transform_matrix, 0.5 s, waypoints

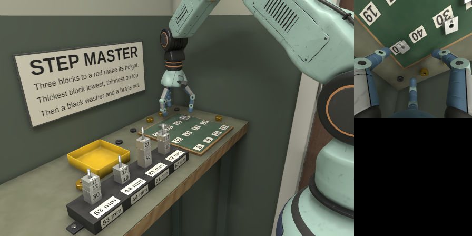R 526 -222 34, 0 0 -100, 89 46 0, 95, tips 0 -60 147, 46 27 147, -47 27 147. Base. Camera 12 482 354, 54 -75 -38, -82 -58 -1
matrix: -0.458 0.889 0.003 0.526 0.889 0.458 -0.001 -0.222 -0.002 0.003 -1.000 0.034; gripper: 0.095; thumb: 0.000 -0.060 0.147; index: 0.046 0.027 0.147; middle: -0.047 0.027 0.147
base: 0.000 0.000 0.000

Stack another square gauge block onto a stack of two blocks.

matrix: -0.767 0.642 -0.001 0.497 0.642 0.767 0.002 -0.148 0.002 0.001 -1.000 0.046; gripper: 0.054; thumb: 0.000 -0.042 0.144; index: 0.025 0.014 0.133; middle: -0.026 0.015 0.132
